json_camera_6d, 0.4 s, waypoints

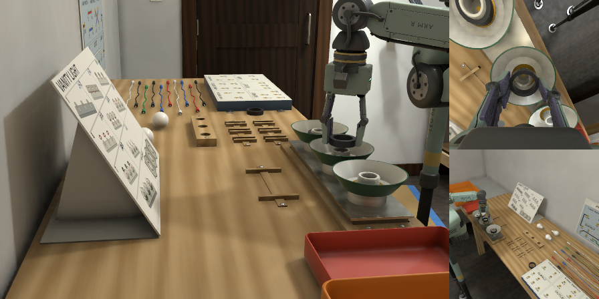R 245 -29 1056, -1 95 31, 91 14 -39, 52. Base. Camera 1253, 1 -95 -31
{"arm": {"position": [0.245, -0.029, 1.056], "rotation": [0.419, -0.278, 0.865, 0.908, 0.139, -0.395], "gripper": 0.052}, "base": [0.000, 0.000, 0.000]}

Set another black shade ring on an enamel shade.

{"arm": {"position": [0.243, -0.015, 1.058], "rotation": [0.420, -0.277, 0.864, 0.907, 0.140, -0.396], "gripper": 0.046}, "base": [-0.001, 0.001, -0.001]}
